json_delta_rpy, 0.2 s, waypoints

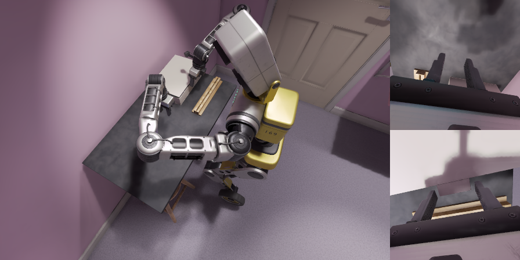R 384 -197 85, 20 -2 -98, -12 -99 0, 74. L 426 91 132, 0 0 -100, 99 -13 0, 38. Base. Camera 49 540 933, 22 -44 -87, -93 -38 -4

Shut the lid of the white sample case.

{"right": {"position": {"x": -0.2, "y": 0.1, "z": -0.1}, "rotation": {"roll": 0.0, "pitch": -0.1, "yaw": 0.0}}, "base": {"forward": 0.0, "left": 0.1, "turn_left": 0.0}}
